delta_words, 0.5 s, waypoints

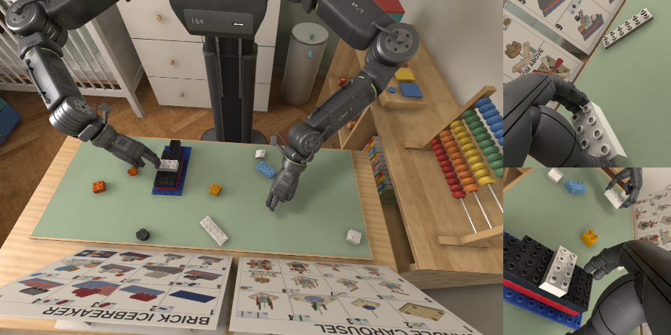R -306 586 367, 1 100 1, 97 0 -24, 76, tips 12 -5 104, 20 83 105, 5 84 105, -8 34 55, -18 32 50. L 91 631 278, 0 100 0, 47 0 88, 57, tips 13 -5 105, 20 -75 105, 5 -75 105, -8 -34 48, -18 -34 44. Base. Camera 700, 2 86 51, 100 -3 0

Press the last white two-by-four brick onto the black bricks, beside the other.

R left 121 down 45 near 32 tipnear 1 cw 43 tipleft 1 open 1t500500500i500501500m500500500r500500500l500500499 L left 146 up 19 away 59 cw 31 close 15t504456488i499524497m500523495r499499500l500499499 B500500500
